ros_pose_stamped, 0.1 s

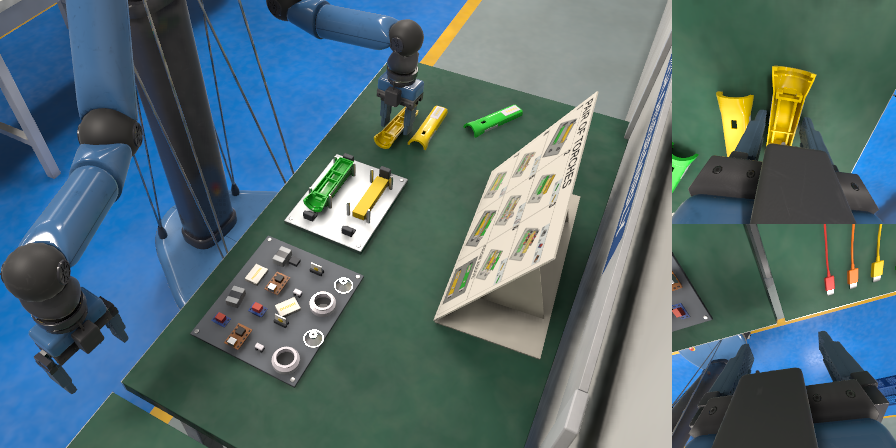R 363 -645 109, 0 0 -100, 0 -100 0, 94. L 423 195 15, 0 -6 -100, -100 -2 0, 50. Base. Camera 943 -802 940, -38 54 -75, 83 56 -2
right_pose: {position: {x: 0.3627, y: -0.6447, z: 0.1093}, orientation: {x: -1.000, y: 0.000, z: 0.000, w: 0.000}}
right_gripper: {position: 0.0940}
left_pose: {position: {x: 0.4229, y: 0.1948, z: 0.0150}, orientation: {x: 0.715, y: -0.699, z: 0.021, w: 0.022}}
left_gripper: {position: 0.0497}
base: {forward: 0.0000, left: 0.0000, turn_left: 0.000}

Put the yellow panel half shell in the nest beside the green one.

right_pose: {position: {x: 0.3627, y: -0.6447, z: 0.1092}, orientation: {x: -1.000, y: 0.000, z: 0.000, w: 0.000}}
left_pose: {position: {x: 0.4231, y: 0.1947, z: 0.0152}, orientation: {x: 0.715, y: -0.698, z: 0.022, w: 0.021}}
left_gripper: {position: 0.0317}
base: {forward: 0.0002, left: -0.0001, turn_left: 0.000}
